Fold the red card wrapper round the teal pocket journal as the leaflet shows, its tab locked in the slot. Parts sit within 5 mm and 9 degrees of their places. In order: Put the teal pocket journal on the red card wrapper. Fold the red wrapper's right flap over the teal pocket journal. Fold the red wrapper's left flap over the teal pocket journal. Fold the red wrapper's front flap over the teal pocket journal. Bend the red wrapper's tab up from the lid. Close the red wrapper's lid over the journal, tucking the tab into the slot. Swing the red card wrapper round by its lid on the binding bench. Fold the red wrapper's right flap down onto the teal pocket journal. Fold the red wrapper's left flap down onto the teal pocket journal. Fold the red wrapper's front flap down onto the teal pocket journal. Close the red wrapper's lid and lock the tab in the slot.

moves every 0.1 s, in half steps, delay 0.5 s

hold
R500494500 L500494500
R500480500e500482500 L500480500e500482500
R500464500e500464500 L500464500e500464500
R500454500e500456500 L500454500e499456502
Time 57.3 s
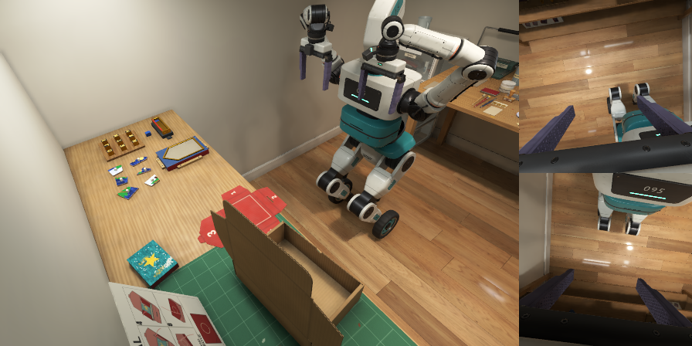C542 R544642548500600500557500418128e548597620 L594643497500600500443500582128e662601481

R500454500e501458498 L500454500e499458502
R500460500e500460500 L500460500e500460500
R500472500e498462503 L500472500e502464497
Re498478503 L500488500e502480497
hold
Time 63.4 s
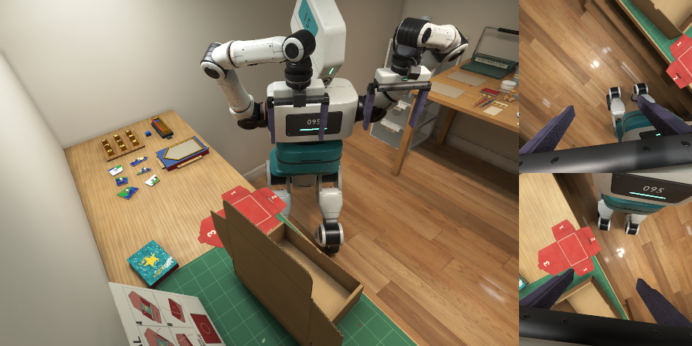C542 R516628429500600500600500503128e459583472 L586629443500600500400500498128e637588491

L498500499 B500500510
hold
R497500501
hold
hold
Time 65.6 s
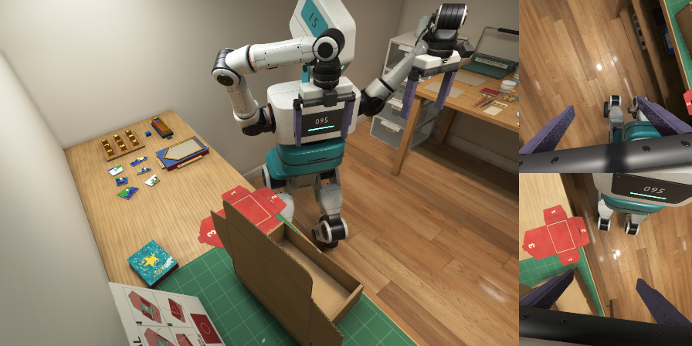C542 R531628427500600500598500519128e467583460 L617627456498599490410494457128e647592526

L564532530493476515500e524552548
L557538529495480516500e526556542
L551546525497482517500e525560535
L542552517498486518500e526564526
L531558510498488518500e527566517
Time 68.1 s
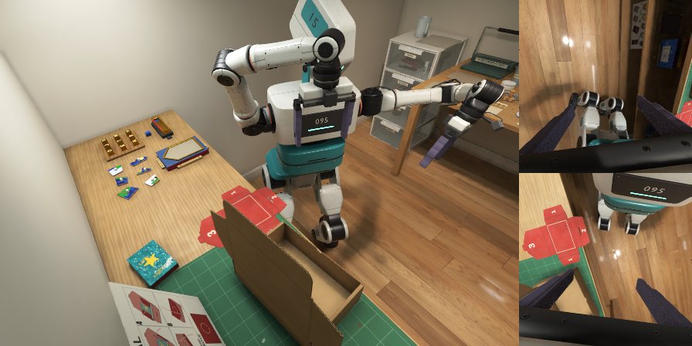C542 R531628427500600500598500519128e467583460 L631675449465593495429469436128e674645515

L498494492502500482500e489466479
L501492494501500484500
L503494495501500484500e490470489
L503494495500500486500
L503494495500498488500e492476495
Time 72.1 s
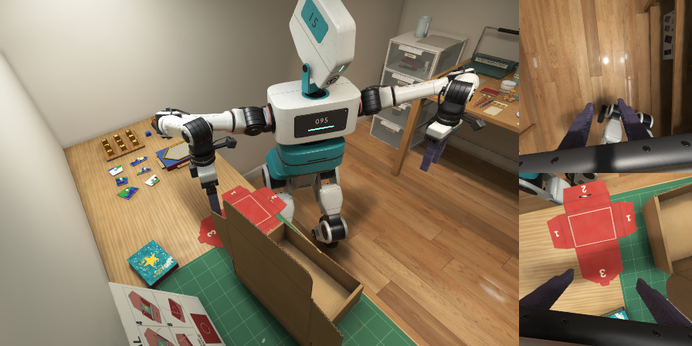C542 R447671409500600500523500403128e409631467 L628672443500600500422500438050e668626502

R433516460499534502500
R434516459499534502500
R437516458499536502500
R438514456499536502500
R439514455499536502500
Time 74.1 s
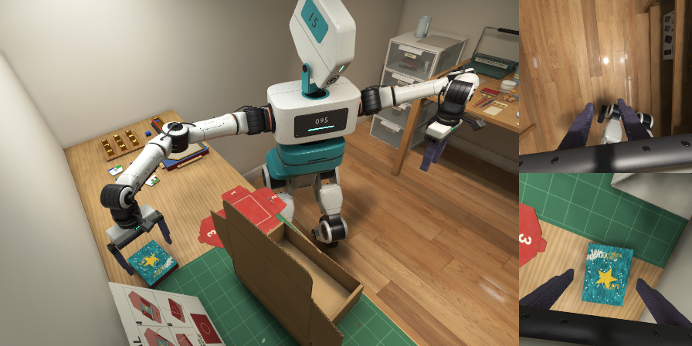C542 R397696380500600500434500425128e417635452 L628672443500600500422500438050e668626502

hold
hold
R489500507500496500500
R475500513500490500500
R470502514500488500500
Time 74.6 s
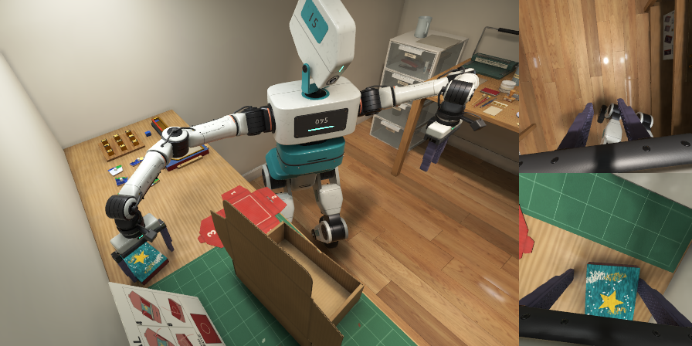C542 R396705379500600500434500425128e416639452 L628672443500600500422500438050e668627502

R470502514500488500500
R469502516500488500500
R472502515500488500500
R483502508
hold
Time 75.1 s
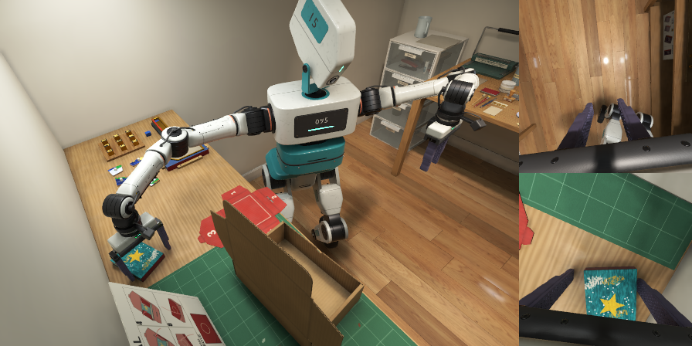C542 R393706381500600500437500422128e415640453 L628672443500600500422500438050e668627502

hold
hold
R490500508500496500500
R483500515500492500460
R490500513500494500460
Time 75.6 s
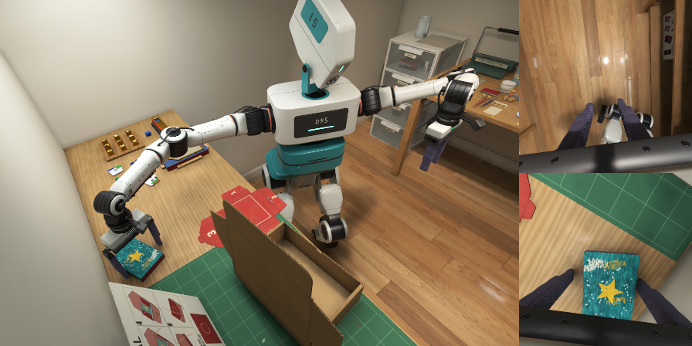C542 R386706384501600500445500417128e414641454 L628672443500600500422500438050e668627502

R498500503500498500460
R500500500
hold
R500500500500500500460
R500500500500500500490
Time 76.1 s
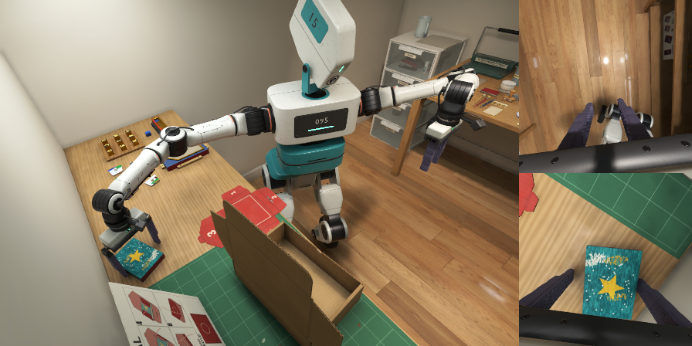C542 R384706386500600500447500415128e413641455 L628672443500600500422500438050e668627502

R500500500500500500490
R500500500500500500490
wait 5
Re499508502
Re498516503
hold
Re499516502
Re498524499
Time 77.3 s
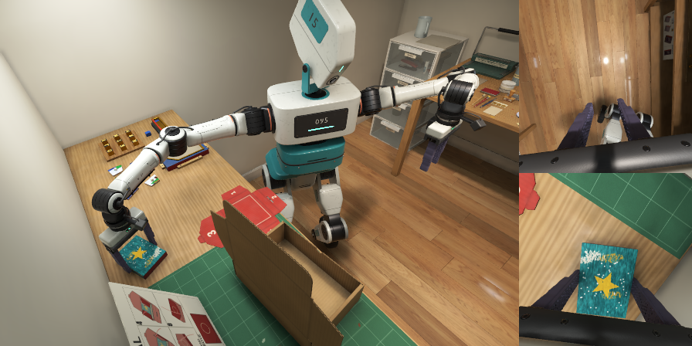C542 R384706386500600500448500415100e413641456 L628672443500600500422500438050e668627502

hold
Re499514497
hold
Re499518497
hold
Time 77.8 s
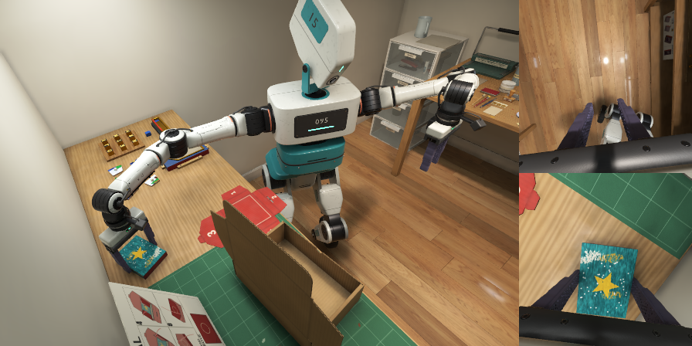C542 R384706386500600500448500415100e412644456 L628672443500600500422500438050e668627502

Re499518497
Re502518497 Le500500500
Re504526493 Le500500500
hold
R500492500e502510497 Le500498500
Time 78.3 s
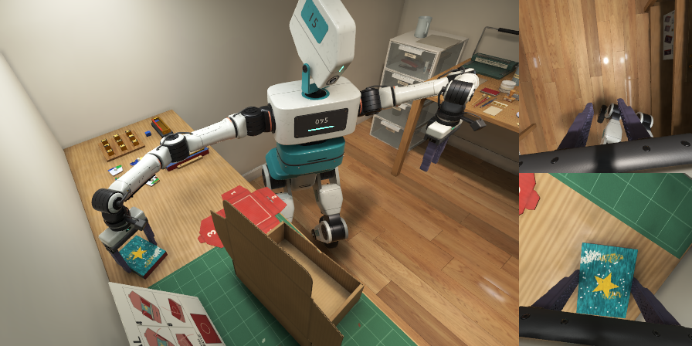C542 R384706386500600500448500415100e412649455 L628672443500600500422500438050e668627502

R501472503e504502493
R505448510
R509426520
R513424536500502500500
R521442560500506500500
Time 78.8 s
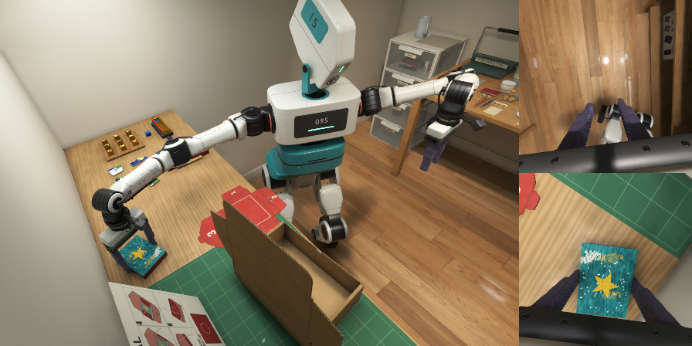C542 R384706386500600500448500415100e413653454 L628672443500600500422500438050e668627502

R526464582500510500500
R532482593501512498500
R535492595502512497500
R535498595502512497500
R534500597502512497500
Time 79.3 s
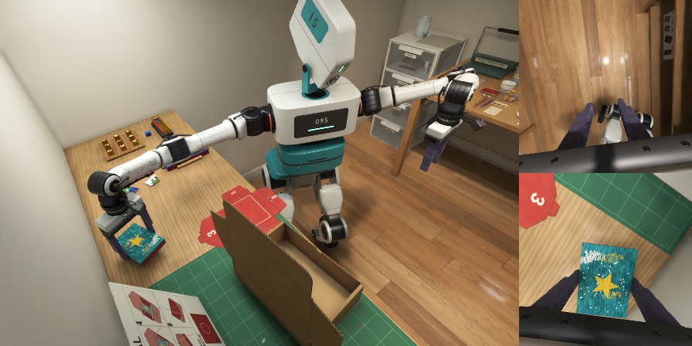C542 R386692391500600500447500415100e411650457 L628672442500600500422500438050e668626502

R535500595502512497500e494486600
R535502595502512497500e502484598
R535502595502512497500e513466605
R535500595501512498500e526446610
R535498595501512498500e538438609
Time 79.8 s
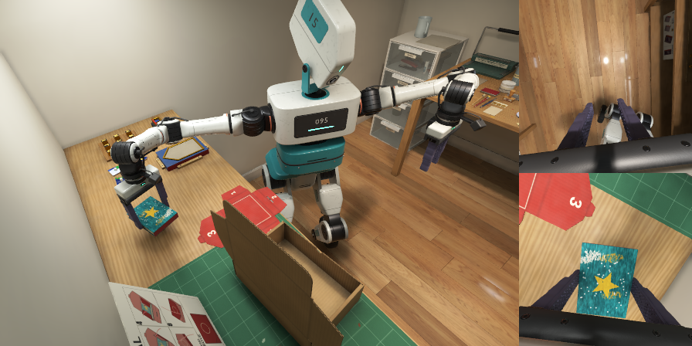C542 R394686415499600499439498421100e402647485 L628672442500600500422500438050e668626502

R535498595499512497500e546454604
R533498594499512497500
R533500594501514498500e544510589
R535500595502514497500e547524583
R533498591502512497500e547536579
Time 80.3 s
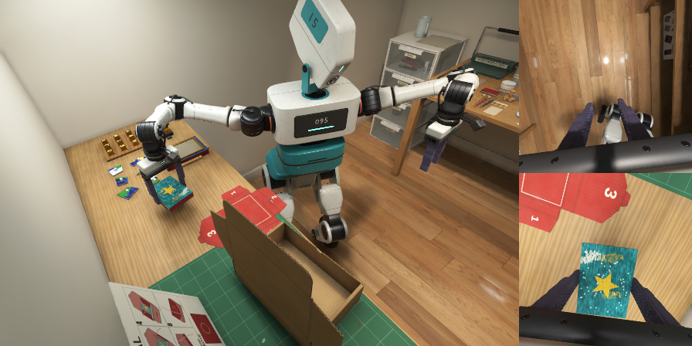C542 R403687441499600500430499428100e404638514 L628672443500600500422500438050e668626502

R530498585501510498500e531582557
R525500565501508498500e509606527
R512502533e500568504
hold
hold
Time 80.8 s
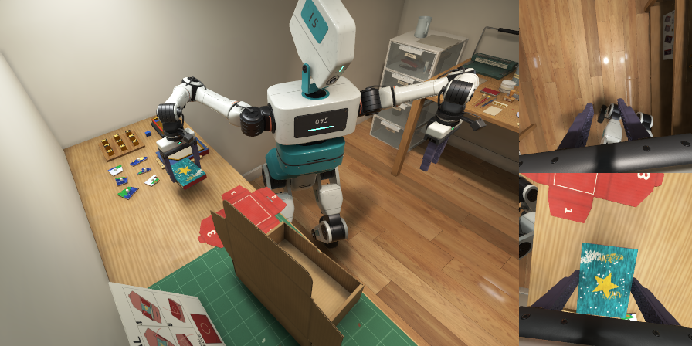C542 R412687467499600499422499437100e417635541 L628672442500600500422500438050e668626502

hold
hold
R501500498
B500500499
R501498498 L499500497 B500500498
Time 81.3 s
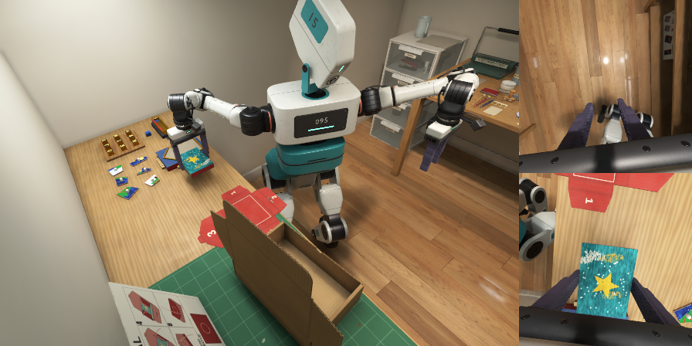C542 R417687481500600500419500442100e421652549 L628672443500600500422500438050e668626502

R499498497 L498500496 B500500497
R500498496 L497500498500502500500 B500500496
R503500495 L498500499 B500500496
R501500494500498500500 B499500495
R503498492 L499500497 B499500494
R504498490500498500500 B500500494
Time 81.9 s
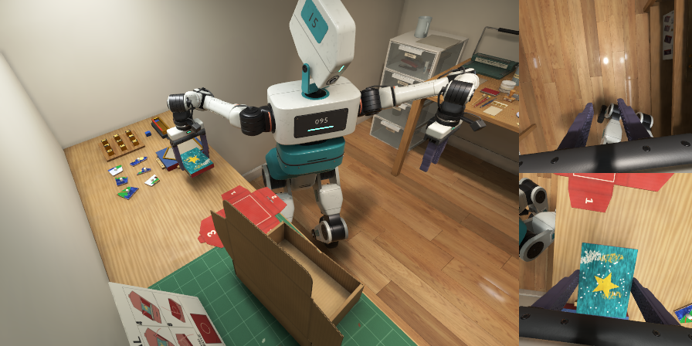C542 R417687481500600500418500442100e421652549 L627672442500600500421500438050e668626502

R504500490500498500500 L499500497 B500500493
R505500489500496500500 L499500497 B500500492
R503498488 L498500499500502500500 B499500492
R504498486500498500500 L498500499 B499500492
R504498486500496500500 L498500499 B499500491
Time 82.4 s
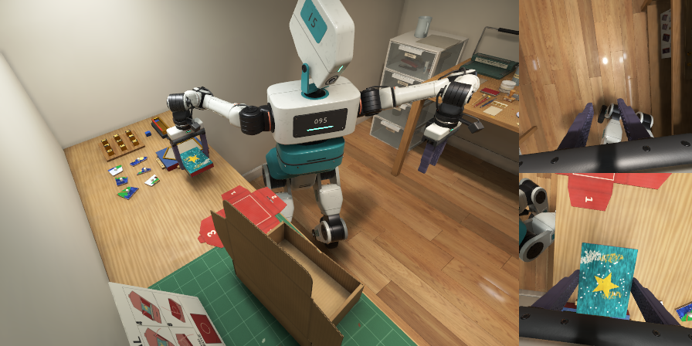C542 R417687482500600500418500443100e420651550 L625672440500600500420500441050e667626499

R505500484 L497500498 B500500489
R506500483500496500500 L497500498 B500500489
R506500483500496500500 L498500496 B499500489
R507498481500496500500 B499500488
R507498481500496500500 B499500487
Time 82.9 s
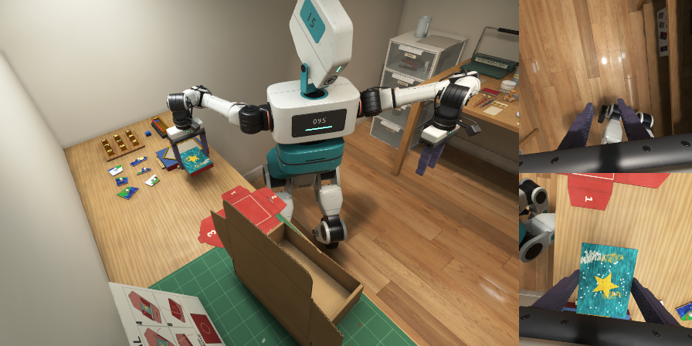C542 R417687482500600500418500443100e418650551 L622672437500600500417500444050e666626494

R507498478500494500500 L498500499500502500500 B499500486
R508498476498494499500 L498500499 B499500486
R508500476498496499500 L498500499 B499500486
R507500474500496500500 B499500485
R507498474500494500500 L498500499 B499500484
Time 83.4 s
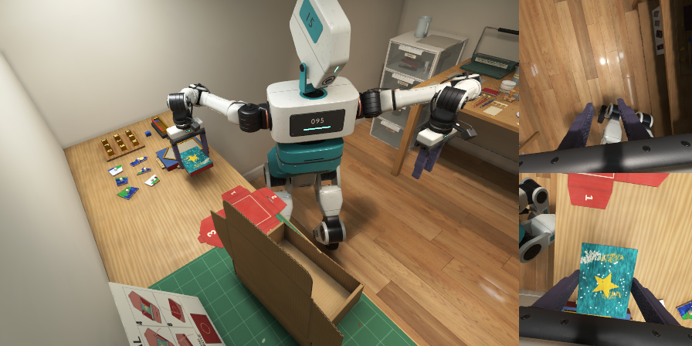C542 R417687483500600500417500444100e416648552 L618672433500600500415500447050e665626489

R509498475500494500500e480498471 L497500498 B499500484
R510500473500494500500e479502470 B499500483
R509500470500492500500 B499500482
R509498470500492500500 L499500497500502500500 B499500482
R510498469499494502500 B499500482
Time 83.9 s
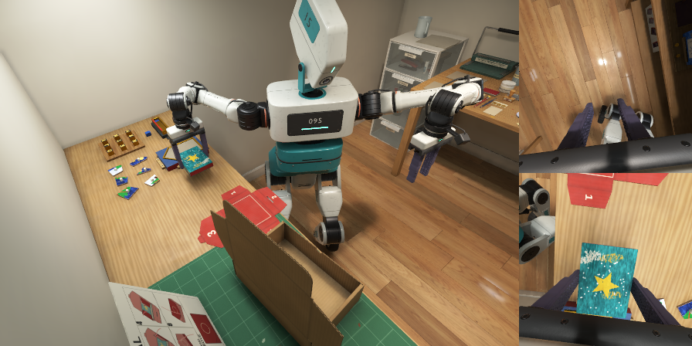C542 R416687483500600500417500444100e414646553 L612672429500600500412500453050e662625482

R511500467499492502500 B499500481
R511500467500492500500 B499500481
R511498467498492499500 L498500499 B499500481
R510498466498492499500 B499500480
R511498464500492500500 L498500499 B499500479
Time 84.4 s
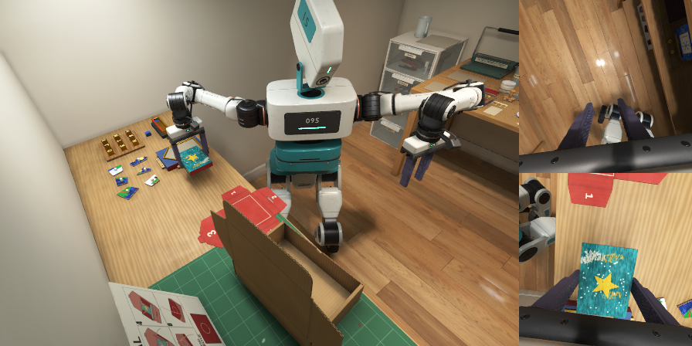C542 R416686484500600500417500444100e410645554 L605672424500600500408500460050e659625473

R511500464500492500500 B498500479
R511500464500492500500 L498500499 B498500479
R512498462500492500500 B499500478
R513500461500492500500 L498500499 B499500478
R513500461500492500500 L498502499 B499500478
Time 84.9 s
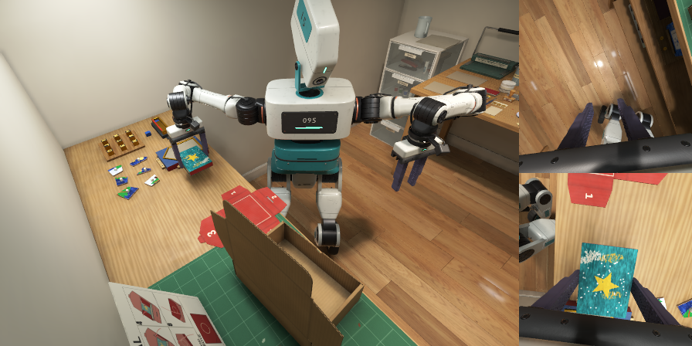C542 R416686484500600500417500444100e407644555 L597672419500600500406500467050e655625464

R513498464498492499500 B498500477
R513498461498490499500 L500500500500502500500 B498500477
R511500460500490500500 L498500499 B499500477
R514500459500490500500 L498500499 B499500476
R515500457500490500500 B499500476
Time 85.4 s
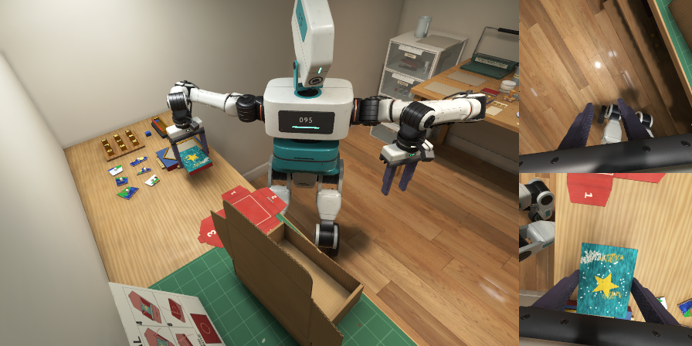C542 R416687484500600500417500445100e402645553 L587672414500600500403500476050e648625453

R512498458499492502500 B498500476
R512498458499492502500 B498500476
R515500457500490500500 L500500500 B498500476
R516500456498490499500 B499500476
R515500457498490499500 L498500499 B499500475
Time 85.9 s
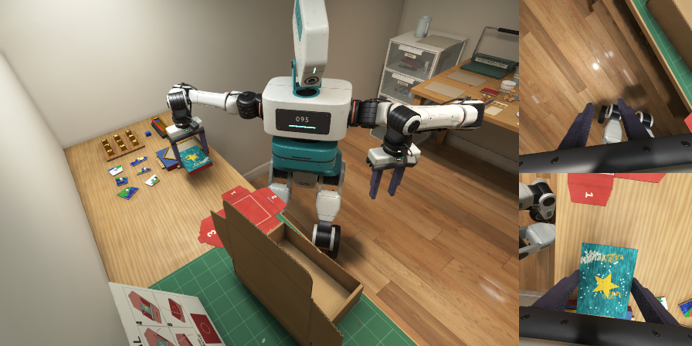C542 R416687485500600500417500445100e400647553 L578672411500600500401500485050e643625446

R513498456500490500500e490504449 B499500475
R513498456500490500500e490504444 B498500475
R513500456500490500500e492502448 B498500475
R513498456499490502500e493500451 B498500475
R514498455499490502500e493498451 B499500475
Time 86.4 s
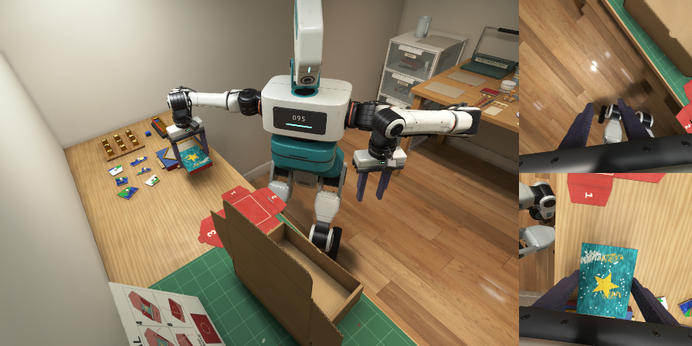C542 R416687485500600500417500445100e399650551 L567672408500600500400500494050e635625437

R516500456500490500500e496500450 Le500494504 B499500475
R514498455498490499500 B498500475
R513498456498490499500 B498500475
R515498457500490500500 B498500475
R514500455500490500500 B499501475
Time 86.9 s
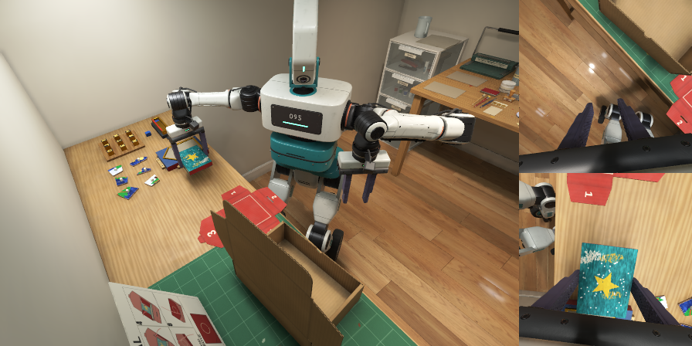C542 R416687485500600500417500445100e399651551 L556672407500600500400500504050e626624428

R514500455499490502500 B499501475
R514498455499490502500 B499500476
R513498456500490500500 B498499476
R512500458498490499500 B498500476
R515500457498490499500 B498500475
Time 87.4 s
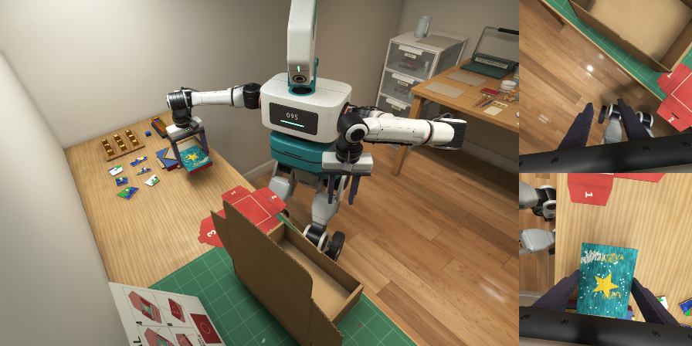C542 R416687485500600500416500445100e401652551 L544672406500600500401500515050e615624420

R516498456500490500500 B499500476
R513498456500490500500 B499500476
R513500456499490502500 B499500476
R515498457499490502500 L502500501 B498500477
R514498459500490500500 B498500477
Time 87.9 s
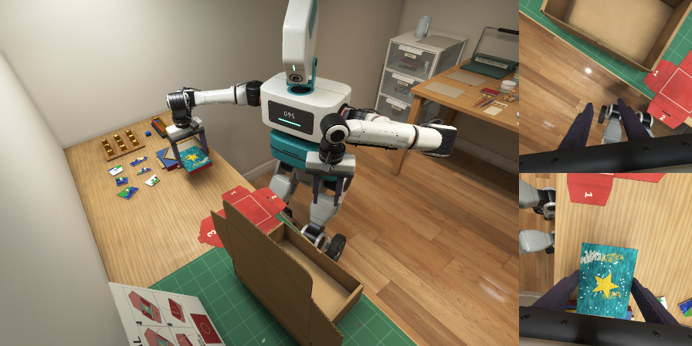C542 R416687485500600500417500445100e404652551 L534672406500600500403500523050e607624415

R514498459500490500500 L503500499 B499500477
R514500459500492500500 B499500477
R514500459498492499500 B499500478
R513498461497490501500 L502500501 B498500478
R513498461499490502500 B498500479
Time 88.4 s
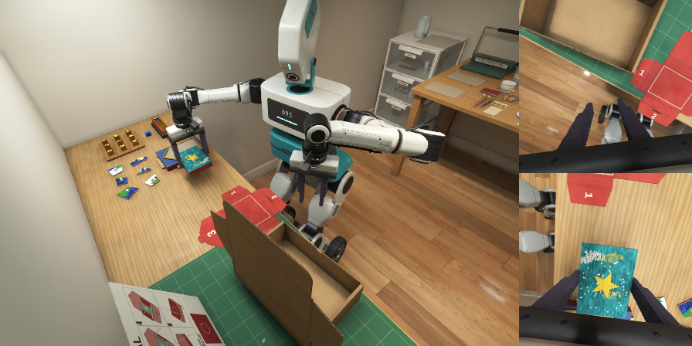C542 R416687484500600500417500444100e407651552 L523672408500600500405500532050e597624409

R513500461500492500500 L503500499 B499500479
R513500461500492500500 L503500499500498500500 B499500479
R512498462500492500500 B499500480
R512498462499492502500 B499500480
R512498462499492502500 L503500499 B499500481
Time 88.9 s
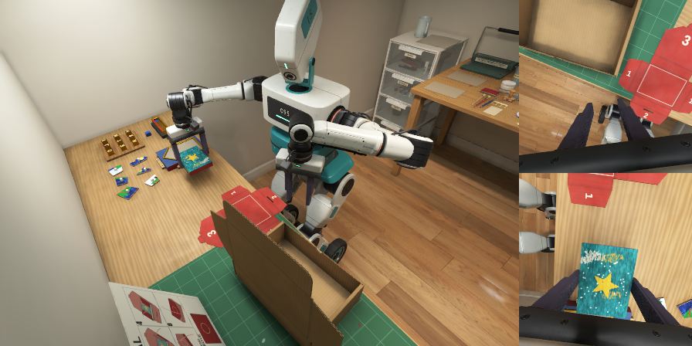C542 R416687484500600500417500444100e411650553 L514672410500600500408500540050e587624405

R512500465500492500500 B499500481
R511498467500492500500 B499500481
R511498467500492500500 B498500482
R511498467498492499500 L501500498 B498500483
R511498467499492502500 L504500498 B499500483
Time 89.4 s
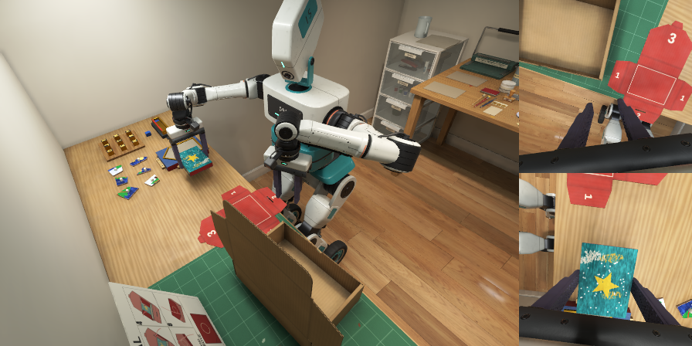C542 R416687483499600500417500444100e415649552 L505672412500600500411500546050e578624402

R510500469499494502500 L503500499 B499500483
R509500470500494500500 B499500484
R511498471500492500500 L503498499500498500500 B499500485
R511498471500494500500 B499500485
R510500473500494500500 L503500499 B499500486
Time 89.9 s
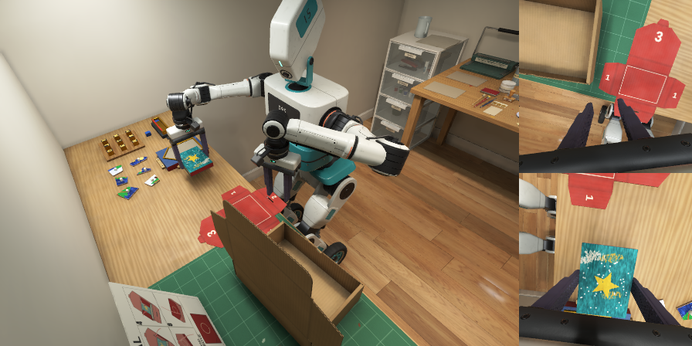C542 R417686483500600500418500443100e420647553 L498672415500600500415500552050e570624400

R509500475500494500500 L503500499 B500500487
R509498475500494500500 L503500499 B500500487
R509498475500494500500 B499500487
R507498478499496502500 L503500499 B499500488
R507498478499496502500 B499500489
